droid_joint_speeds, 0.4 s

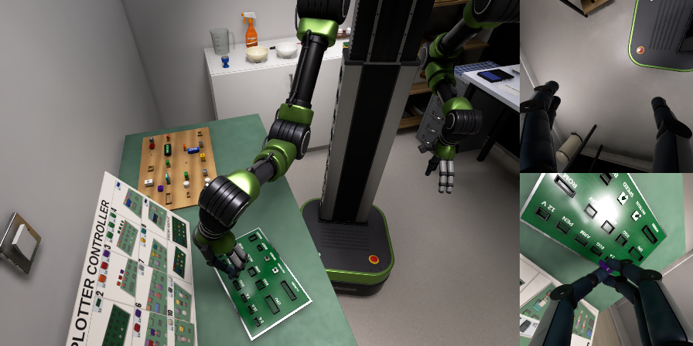R joints 18 32 79 -23 -100 -107, 637 -406 943, 12 27 -96, 9 96 28, 0, tips 0 -5 143, 12 8 147, -12 0 143. L joints 0 -52 138 0 -105 0, 164 221 834, 37 0 -93, -93 0 -37, 126, tips 0 75 145, 12 -74 147, -12 -74 147. Torso joints 645. Base. Camera 970 -267 1594, -71 -12 -69, -13 99 -4

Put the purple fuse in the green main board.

[-0.06, 0.05, -0.29, 0.01, 0.20, 0.11, 1.00, 0.000, 0.000, 0.000, 0.000, 0.000, 0.000, 0.000, 0.000, 0.000, 0.00, 0.00, 0.00, 0.00, 0.00, 0.00, 0.00, 0.000, 0.000, 0.000, 0.000, 0.000, 0.000, 0.000, 0.000, 0.000, 0.000, 0.000, 0.000, 0.000]
